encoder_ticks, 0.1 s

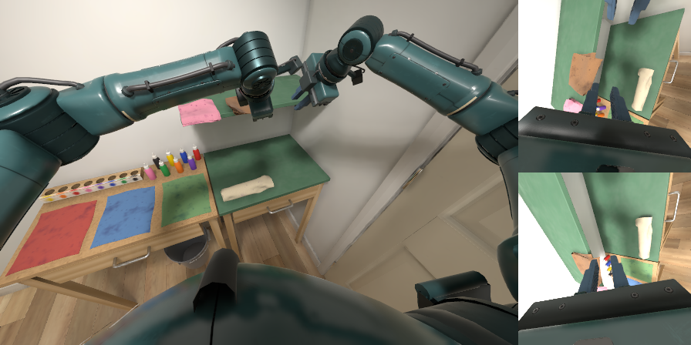R joints 90 51 -72 97 76 -71 -57, 593 -216 1224, 60 25 -76, -76 -14 -64, 23. L joints 96 4 -81 85 50 -83 -5, 568 -93 1229, 72 -15 -67, -69 -12 -72, 22. Torso joints 508. Base. Head -10 45. Camera 109 -14 1438, 70 -12 -71, -17 -98 0
3072,2634,1231,3156,2918,1241,1402,23,3138,2089,1123,3017,2620,1108,1987,22,508,0,0,2048,1934,2561

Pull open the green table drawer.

3034,2641,1214,3189,2852,1281,1443,25,3134,2108,1113,3047,2596,1111,1999,24,508,0,0,2048,1934,2560
